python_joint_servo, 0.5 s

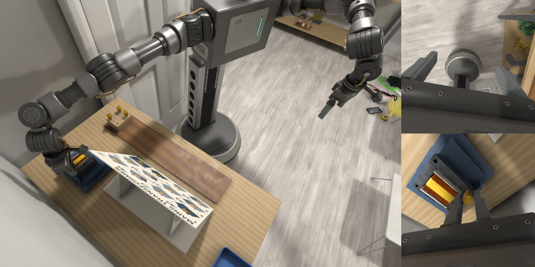R joints 103 72 131 28 62 48 -102, 238 -877 99, 0 0 -100, 98 -18 0, 22. L joints 118 -2 -120 63 -75 39 152, 611 70 279, 0 0 -100, 0 -100 0, 110. Torso joints 743. Base. Camera 785 -710 901, -45 36 -82, 54 84 7
right.servo_j([1.803, 1.262, 2.286, 0.491, 1.076, 0.837, -1.773])
right.gripper.move(0.022)
left.servo_j([2.064, -0.039, -2.102, 1.096, -1.316, 0.684, 2.660])
left.gripper.move(0.110)
torso.move(0.743)
base.move(0.000, 0.000, 0.000)

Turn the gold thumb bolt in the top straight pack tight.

right.servo_j([1.868, 1.238, 2.249, 0.576, 1.000, 0.829, -1.601])
right.gripper.move(0.001)
left.servo_j([2.061, -0.038, -2.102, 1.098, -1.314, 0.681, 2.662])
torso.move(0.745)
